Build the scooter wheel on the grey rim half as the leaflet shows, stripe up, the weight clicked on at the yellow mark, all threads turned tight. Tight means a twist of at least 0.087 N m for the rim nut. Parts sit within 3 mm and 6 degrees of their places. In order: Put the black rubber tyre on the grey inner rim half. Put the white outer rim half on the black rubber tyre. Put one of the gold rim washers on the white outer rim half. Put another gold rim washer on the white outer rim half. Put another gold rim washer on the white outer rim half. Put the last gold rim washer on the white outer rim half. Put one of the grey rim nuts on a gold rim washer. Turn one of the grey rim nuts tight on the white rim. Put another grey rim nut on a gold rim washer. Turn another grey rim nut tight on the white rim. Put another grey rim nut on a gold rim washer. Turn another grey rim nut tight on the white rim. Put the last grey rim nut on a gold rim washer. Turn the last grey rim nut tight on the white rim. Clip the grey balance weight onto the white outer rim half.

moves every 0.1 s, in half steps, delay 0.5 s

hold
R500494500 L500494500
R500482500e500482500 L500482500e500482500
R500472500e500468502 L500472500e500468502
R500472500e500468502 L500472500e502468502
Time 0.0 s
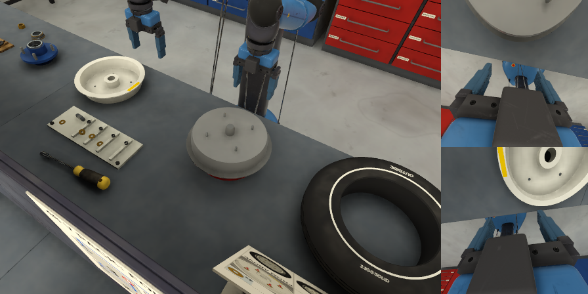C551 R446636457500600500413500550094e479603526 L528636410500600500413500550094e571603473

R502484502e500484500 L500486502e500484502
L500496502
R500500500
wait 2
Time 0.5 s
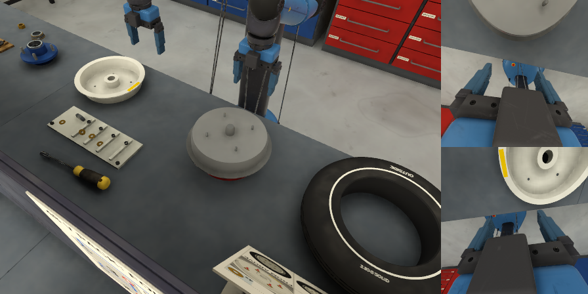C551 R446631457500600500413500550094e479598526 L528631410500600500413500550094e571598473

R512486492492500504500 L510488492494500504500
R528476480486500506500 L520478484488500508500
R554480462488500504500 L536482472488500506500
R575490443492500502500 L552488460492500502500
R589498429496500502500 L564494447496500502500
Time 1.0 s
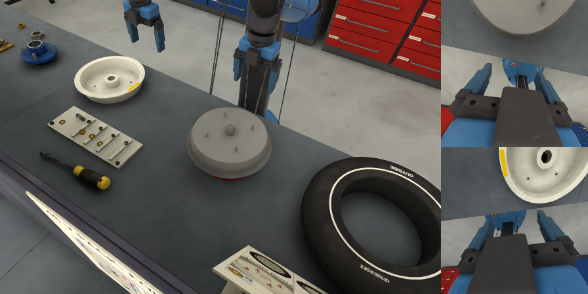C551 R446630457500600500413500550094e479597526 L528631410500600500413500550094e571597473

R597500423498500502500 L569498439496500502500
R599500421 L573500435496500500500
R601500421496500502500 L575500433496500500500
R601498423494500502500 L577498435494500502500
R601498425494500502500 L579498437494500502500
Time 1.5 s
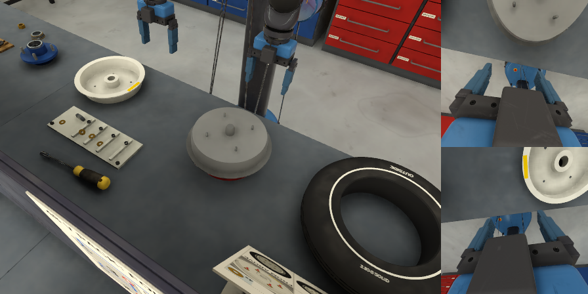C551 R462627445496600491413501550094e480597523 L539627401495600492413500550094e573597473

R601498423494500504500 L579498435494498502500
R601498421492500504500 L577498433492498504500
R601498421492500502500 L575500435490500504500
R601498423492500502500 L573500437492500504500
R593498429492498504500 L566498445492500502500
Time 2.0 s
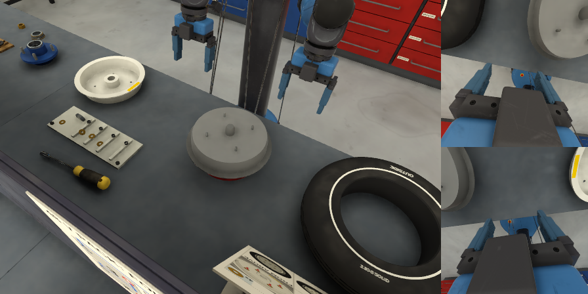C551 R490627424493599488413500550094e486593506 L560627384493599488414500550094e574596465

R583498435492498504500 L556498455492500502500
R560498453494500502500 L538498468
R536498472496500500500 L524498480
R516498488 L510498492498500500500
R504498496
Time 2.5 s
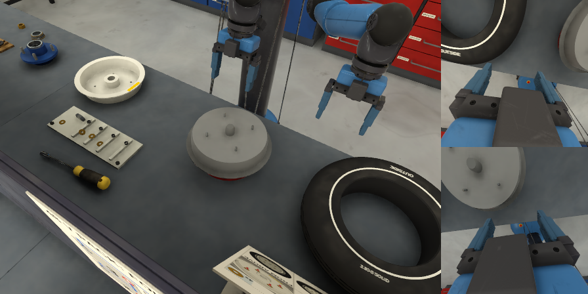C551 R514627405489598482413499550094e496586492 L578627368489598482413499550094e578594455

hold
hold
hold
B502506500
B506516499
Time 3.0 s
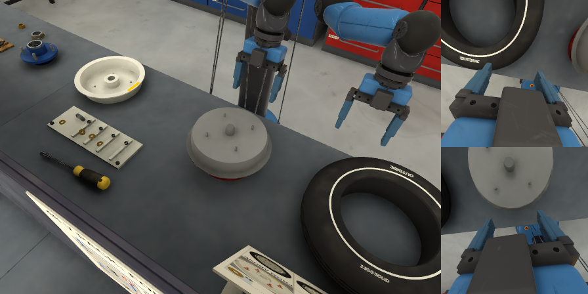C551 R526627396487597479413499550094e504578482 L586627361487597479413500550094e581592450

B511527497
B515536497
B518544497
L506506492 B520551496
B522556495
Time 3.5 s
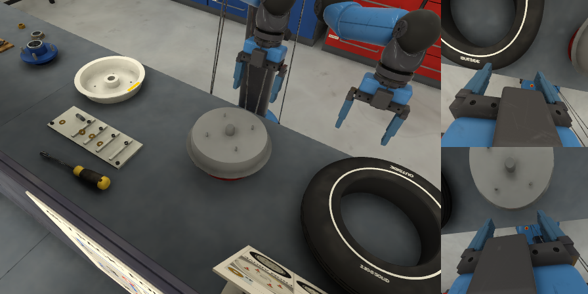C551 R527626395488597479413500550094e504578481 L587626361488597478413500550094e582592449

B523560494
B524560494
B523558495
B522555496
B520550496
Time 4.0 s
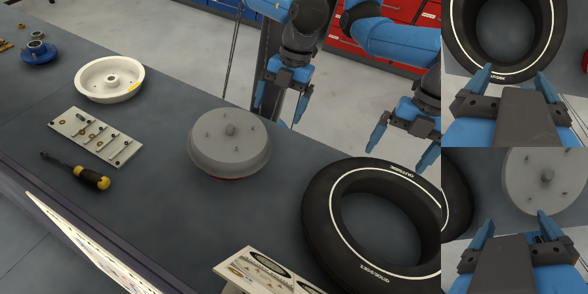C551 R543627372487597479414500551094e522578459 L602627337487597479414500551094e599592425

B517543496
B513534497
B509524498
B505513499
hold
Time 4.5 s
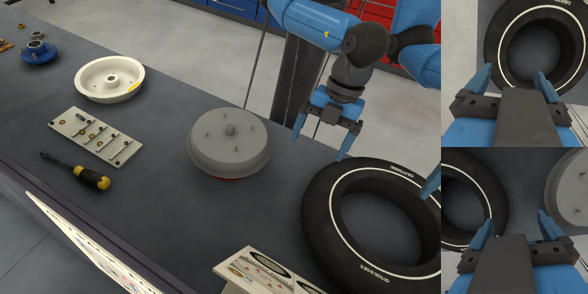C551 R561627345487597480415499553094e541578433 L620627309487597479415500553094e618592398

hold
hold
hold
hold
hold
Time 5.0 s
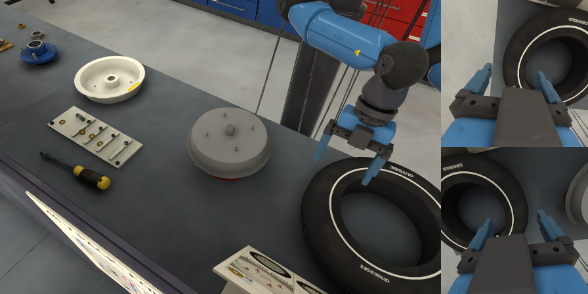C551 R568627336487597480415499553094e548578423 L626627299486597480416499553094e624592388

hold
hold
hold
R496534502 L498532502
R496564498 L498564498
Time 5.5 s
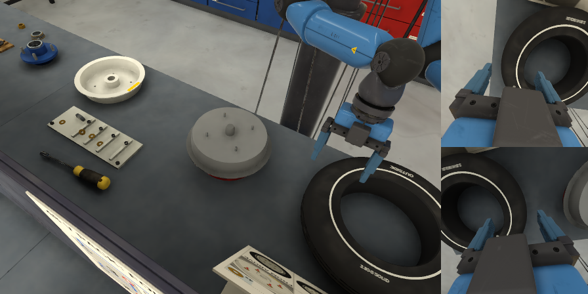C551 R567627337487597479415500553094e548578424 L625627300487597479415500553094e624592388

R498556498 L496556496
R498530496498500500500 L498528496
L498510500
R498502502 L498502502
hold
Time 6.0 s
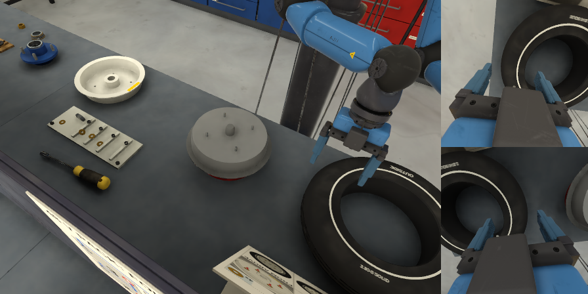C551 R566634337487597480415500553094e548578424 L625634300487597480415500553094e624593389

hold
hold
hold
R502500498 L502500498
hold
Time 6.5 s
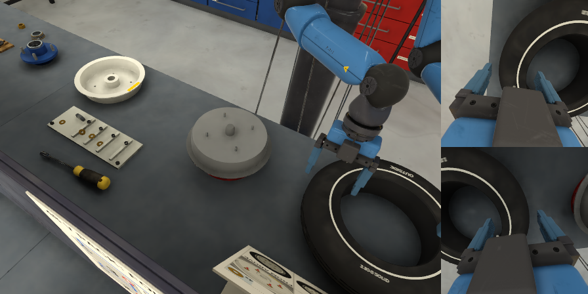C551 R566638336487597479415500553094e548579424 L624638299487597479415500553094e624593390

hold
hold
R500504500 L500504500
R500512500 L500512500
R500524500 L500522500
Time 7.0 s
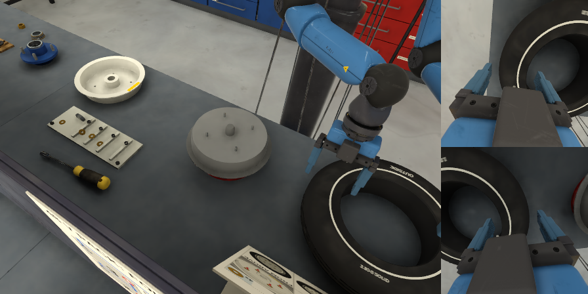C551 R566638336487597479415500553094e548578424 L625638299487597479415500553094e624593390

R500530500 L500532500
R500534500 L500534500
R500534500 L500534500
R500532500 L500532500498500500500
R500530500 L500530502
R500522500 L502524502
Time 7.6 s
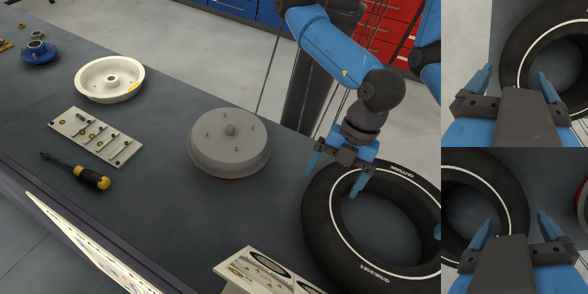C551 R566642336487597479415500553094e548578424 L625641299487597479415500553094e624593390

R500514500 L502514500
R500506500 L500506500
R500502502
hold
R500500502502500500460 L500498500500500500460
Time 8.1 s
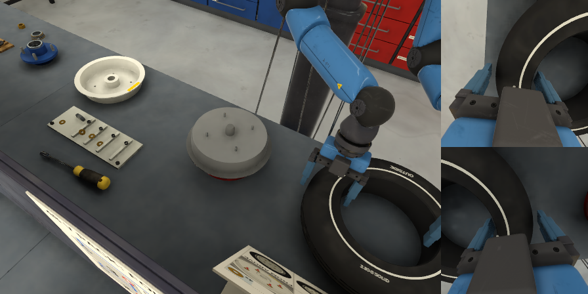C551 R566651336487597479415500553094e548577422 L625650299487597479416500554094e624593391

R500500500502500500460 L500500500500500500460
R500498500500500500460 L500500500500500500460
hold
R500500500500500500460 L500498502500500500460
R500500500500500500490 L500498500500500500490
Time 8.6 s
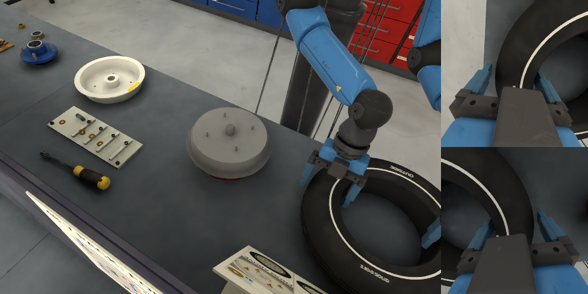C551 R566652336487597479415500553094e549577422 L625652299487597479415500553094e624593391

R500500500500500500490 L500498500500500500490
R500500500500500500490 L500498500500500500490
hold
hold
hold
hold
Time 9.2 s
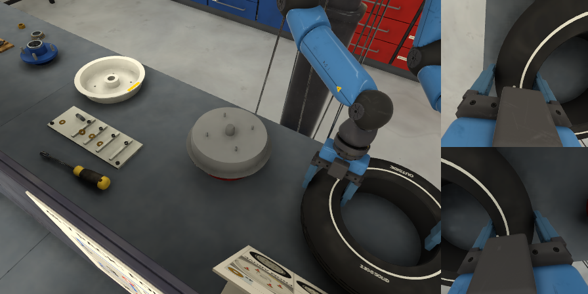C551 R566652336487597479415500553080e549576421 L625652299487597479416500553080e624593391

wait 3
L500496502
hold
hold
R498490502 L498488504
R494480504 L494476506
R488460508 L486456508500500500500
R480440512 L480438514
R470428522 L468420524
R458414532 L456412532
R446414540 L444414541
R438422543498500502500 L436422543
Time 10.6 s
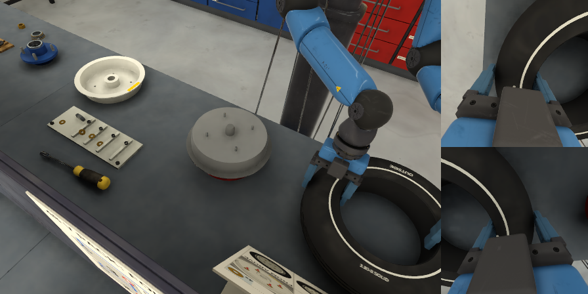C551 R566651336487597480415500553080e548577423 L624651299487597479415500553080e623594392

R430430547 L428430547
R424434549 L424436551
R420446553 L418446555
R417458559 L415458557
R411470563 L409472561
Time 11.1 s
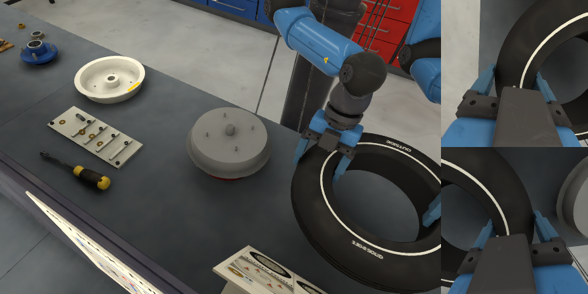C551 R556633342488597480416500554080e542584431 L615633306488597479415501553080e621595396

R407482565 L405484565
R405488567 L403490567
R403490567 L401492567
R403490567 L401492567
R405490565 L403492567
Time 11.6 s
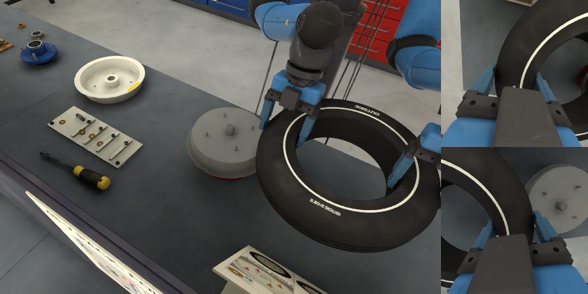C551 R535620356488597479416501554080e534591443 L594619319488597479415501552080e617596402

R407490565 L403492565
R409490563 L405492563
R420490555 L417492557
R436490547 L432492547
R456490532 L452492534
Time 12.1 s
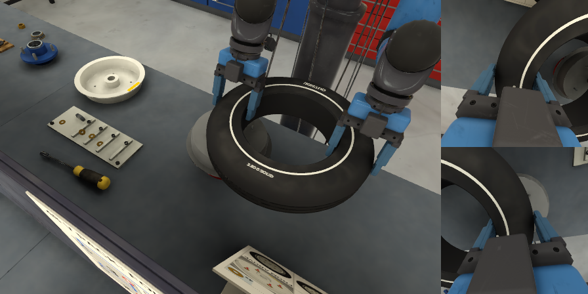C551 R506619375488597479416501554080e526596460 L564618338489597478414502552079e613597409

R474490520 L470490522
R490490510 L488490512
L498490506500506504500
hold
hold
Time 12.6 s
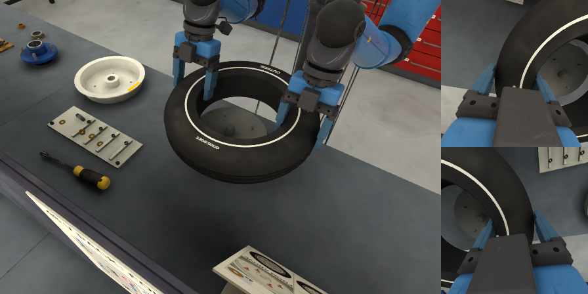C551 R485619388487597480416501554080e524597465 L544618351489597478414502552079e607596409

R502500502 L500498506502506504500
R502508502 L500506506
R502520504 L500518506
R504528502 L502526506
R504532502 L502530506
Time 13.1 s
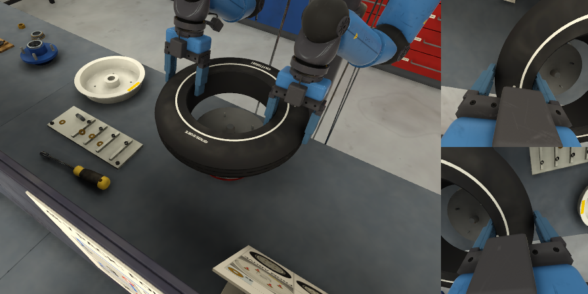C551 R482618391487597480416500555080e524597466 L540618354488597478414501552079e605596409

R504530502 L502528506
R504528504 L500528506
R502526504 L500524506
R502522502 L500520506
R502520502 L502518506
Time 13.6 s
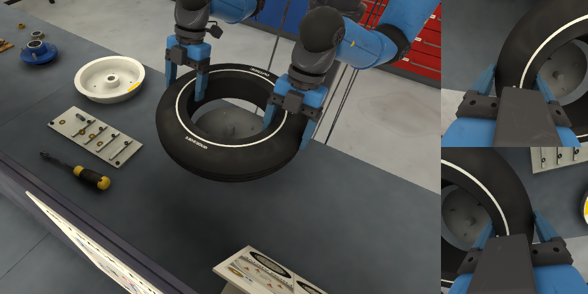C551 R481624391487597480416500555080e525597468 L540624354489597478414501552079e607596410

R504516502 L502514506
R504512502 L502510504
R502504502 L500504504
R502500502 L500498506
hold
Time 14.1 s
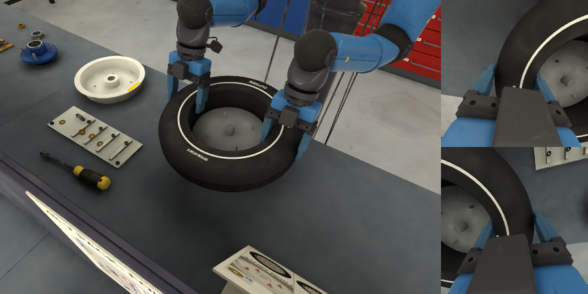C551 R481634391487597480416500555080e526598471 L540634354488597478414501552079e610597412

L500494504
hold
hold
R502492502500500500500 L502492502500502502500
hold
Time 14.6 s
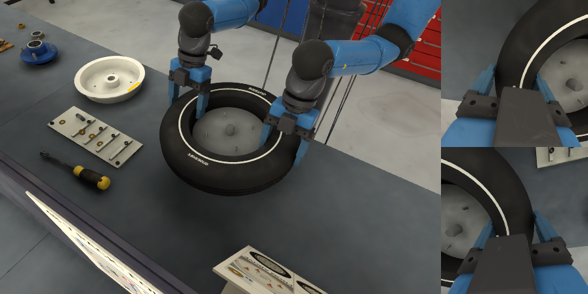C551 R482638391486597479416499554080e527598472 L540638354488597478415502552079e611597412

hold
hold
R500498502498500500515 L500498502500500500515
hold
hold
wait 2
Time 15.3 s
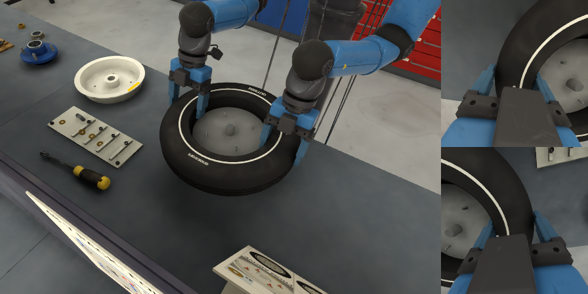C551 R482638391486597480416499554080e527598472 L540638354488597478415502552079e611597412

hold
R502496500 L502496502
R502488500500498498500 L502482502502502502500
R502476500 L500460500
R500466500 L500434500
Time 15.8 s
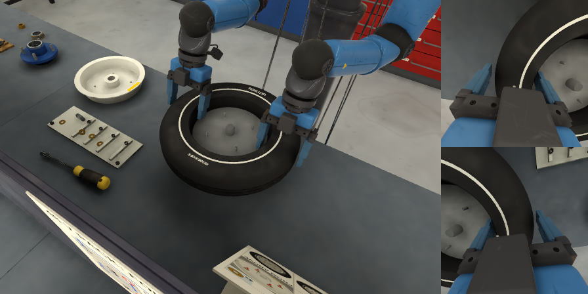C551 R481638391486597479416499554094e527598472 L540638354488597478415501552094e611597412

R500460500 L506424498
R500454502 L524440490
R498458504502500500500 L548464480
R496472506 L576484469
R492486512502500498496 L596494459
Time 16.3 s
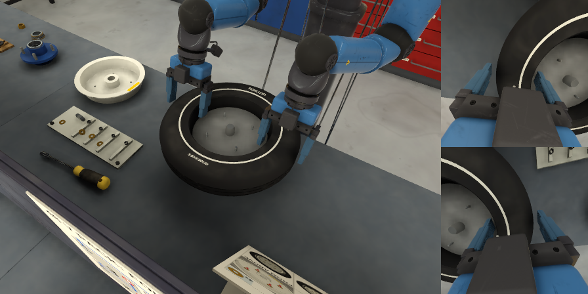C551 R482635391487597479416500554094e527598472 L540634354487597479415500553094e610597412

R486494526506500496500 L610498455
R478496540506500496492 L612500455
R472500552506500496500 L612500453
R465502560506500498487 L614500453
R459500568508500498500 L614500453
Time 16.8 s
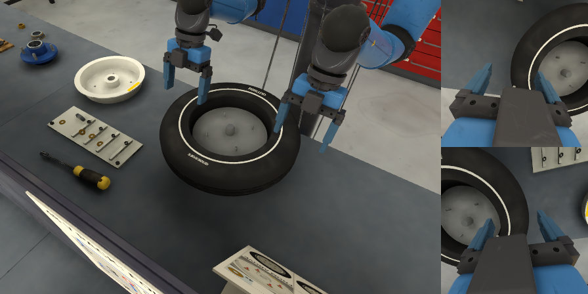C551 R481625392487597479416500554094e525597469 L550620350487597479415500553094e611597411

R459498572508500498495 L614498451
R461500570508500500500 L614498451
R465500564508500502497 L612500451500500498500
R469500556508500500500 L604500455
R474500544506500500500 L586498463
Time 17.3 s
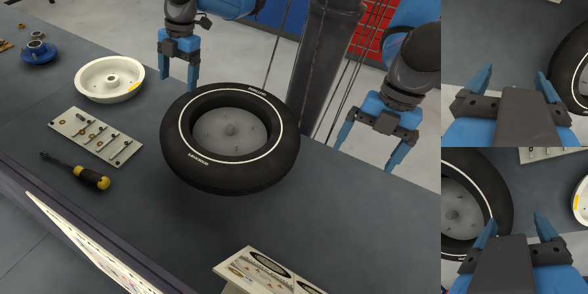C551 R473624405490598485415500553080e525598472 L583620336486597479415499553094e619598415

R480500532506500500500 L560500475
R488498522 L534500484
R494498510 L514500492
R498500502502500502497
R500500500502500500497
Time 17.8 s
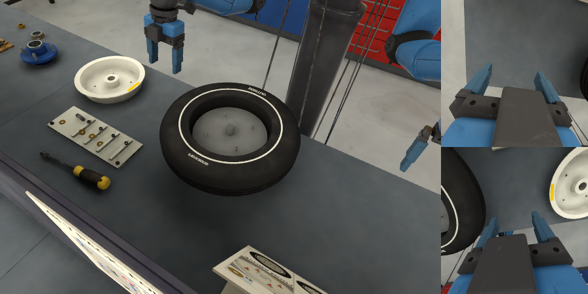C551 R464624423492599491415498553072e526598474 L613620324486597479415499553094e621597407

R500500500500500500500
hold
hold
hold
hold
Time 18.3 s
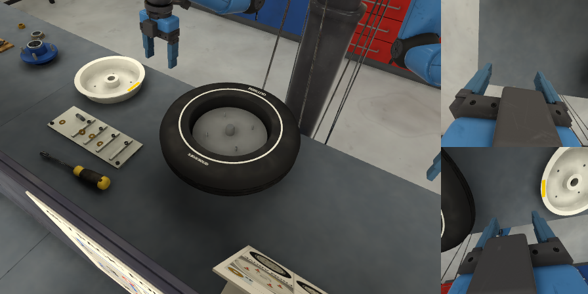C551 R462624427491599494415496553072e526598474 L619620321487597479415500553094e622597405

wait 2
R500498502
hold
L500500502
R500500500
hold
B501495500
B503484500
L496498500 B505471500
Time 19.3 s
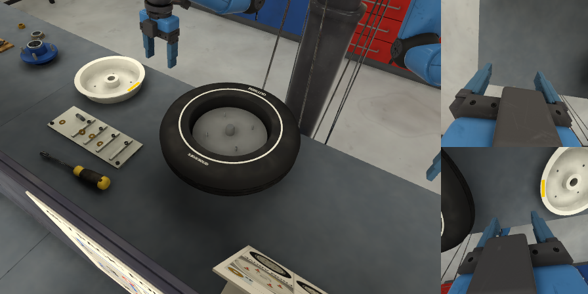C551 R461624427491599494415496553069e526598474 L619620321487597479415500553094e622597405

B506460500
B508451500
B509445500
B509443500
B509444501
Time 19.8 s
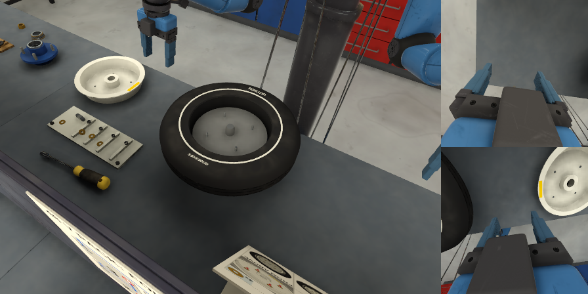C551 R459624428490599494415495553069e523598475 L616621322486597479415499553094e619597407

B509448501
B507455500
B505465500
B504476500
B502489500
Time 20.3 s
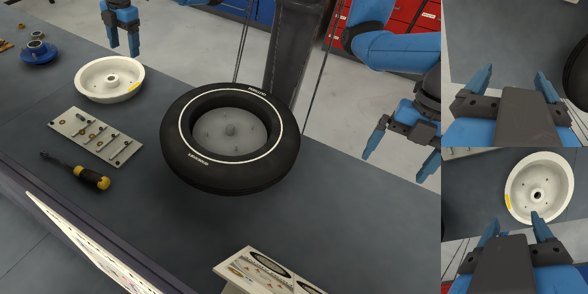C551 R430625440491599493415496553069e498598486 L588620334487597479415500553094e594597417

hold
hold
hold
hold
hold
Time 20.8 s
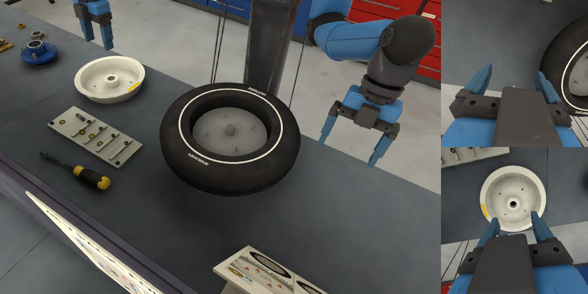C551 R411625448492599493415496553069e477598495 L569620342487597479415501553094e573597426

hold
hold
hold
hold
R504546500502500498500
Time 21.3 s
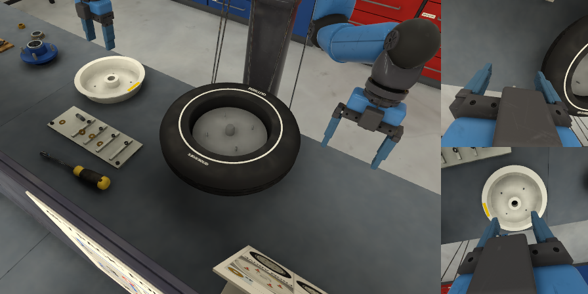C551 R413624447491599494415496553069e477598495 L571620341487597479415500553094e573597426

R500592500504500496500
R500600502506500492500
R500584502508502490500
R502560500506502490500
R504534500504500494500
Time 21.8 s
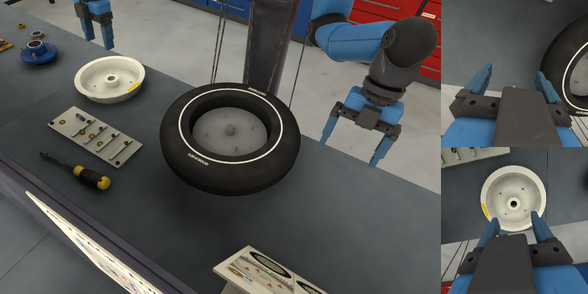C551 R413628447492599494415496553069e478598495 L571620341487597479415500553094e573597426

R502514500502500498500
hold
hold
R500500502
hold
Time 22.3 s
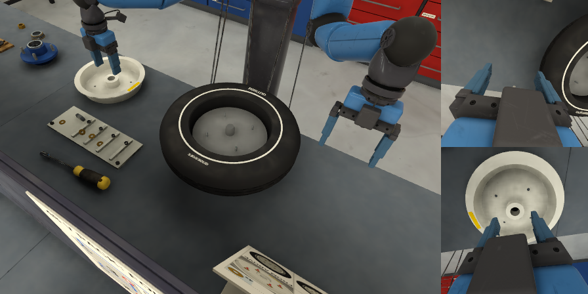C551 R413648447500600500415500553069e477598495 L570620341487597479415500553094e573597426

hold
R500508500
R498518500
R498528502
R498536502
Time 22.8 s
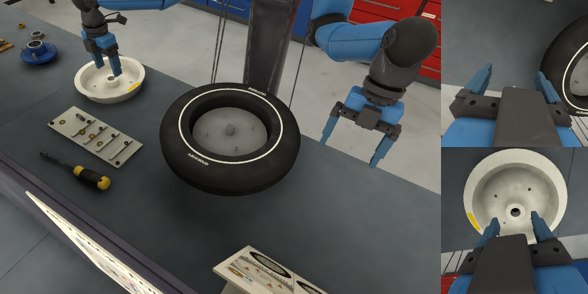C551 R413649447500600500415500553069e477598495 L570620342487597479415500553094e573597426

R498540502
R498538500
R500528500
R502518500
R500508500500500500500
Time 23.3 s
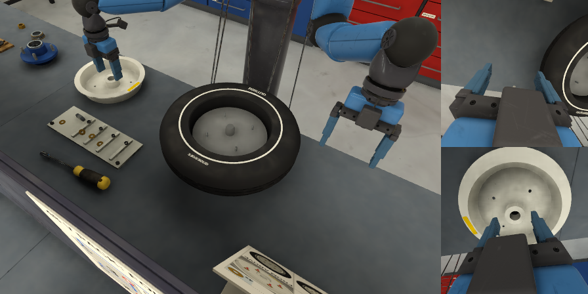C551 R413653448500600500415500553069e477598495 L570620341487597479415500553094e573597426

R500502500
hold
R500500500500500500460
R500500500500500500460
R500498500500500500460
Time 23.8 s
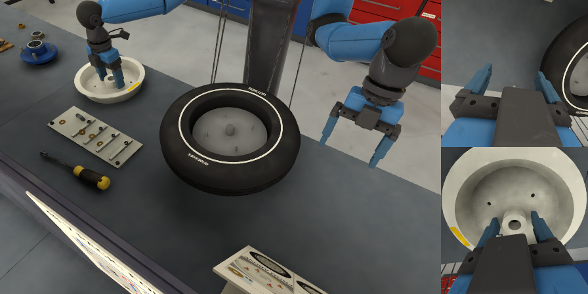C551 R413662448500600500415500553069e477598495 L570620341487597479415500553094e573597426

R500498500
R500500500500500500460
R500500500500500500460
R500500500500500500490
R500500500500500500490
R500500500500500500490
hold
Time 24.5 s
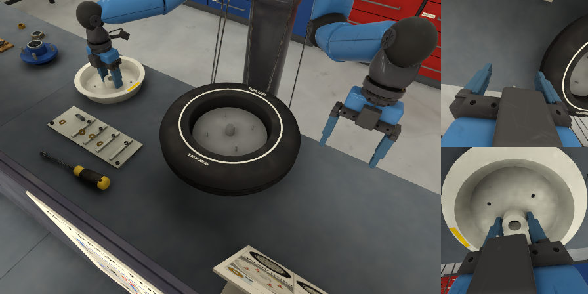C551 R413661448500600500415500553048e477598495 L570620341487597479415500553094e573597426

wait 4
R500482500
R500462500
R500432498498500504500
R506406498496498506500
R522396486494490508500
R540398470492482508500
R566402449492470508500
R587410433492460508500
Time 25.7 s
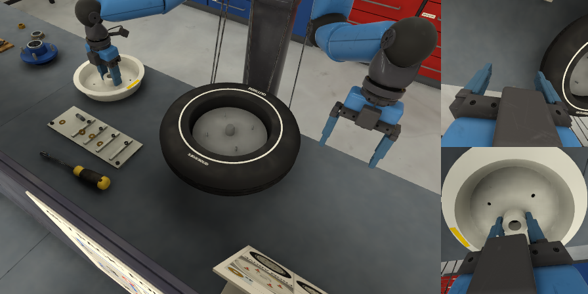C551 R413656448500600500416500553048e478598495 L570620341487597479415500553094e573597426

R599436425494456504500
R601464423496454500500
R603484421498452500500
R603494421498452500500
R603498421498452498500
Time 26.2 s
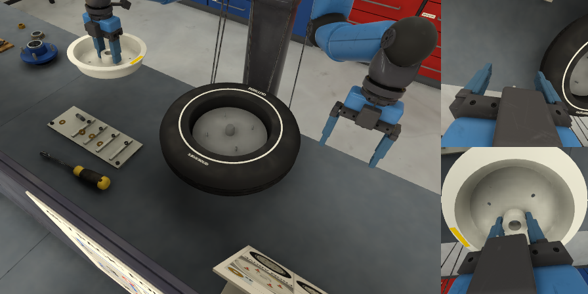C551 R421632441493600494409496542048e480598497 L570620342487597479415500553094e573597426

R603498421500452498500
R603496421500454500500
R603496421500454500500
R605498421502452500500
R605496421502452500500
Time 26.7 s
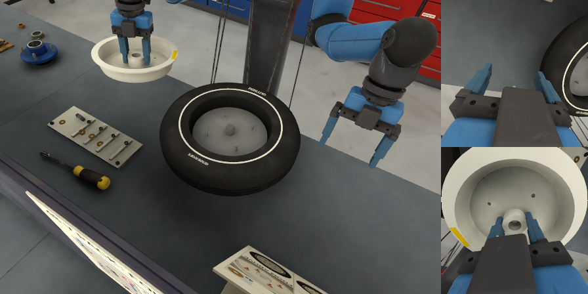C551 R448623420494599488400494499048e479598495 L570620341487597479415500553094e573597426

R605496421504452500500
R603496421506454502500
R601496423508454502500
R597496427508456502500
R577494441506466502500
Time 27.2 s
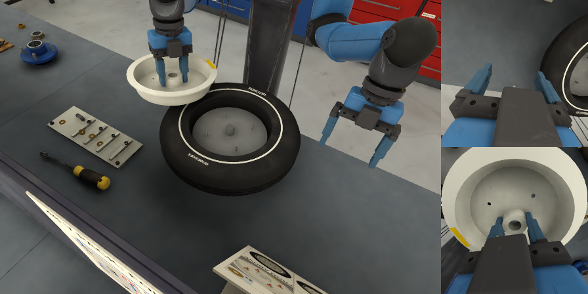C551 R476623399499599488410494456048e480596479 L570620341487597479415500553094e573597426

R554496460506476502500
R528508480506488500500
R510518494
R500524500500498500500
R498524500
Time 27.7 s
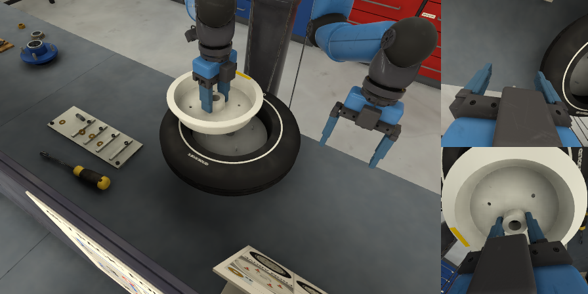C551 R506623377501600496440497420048e490585453 L570620341487597479415500553094e573597426

R500514502500500500500
hold
hold
hold
hold
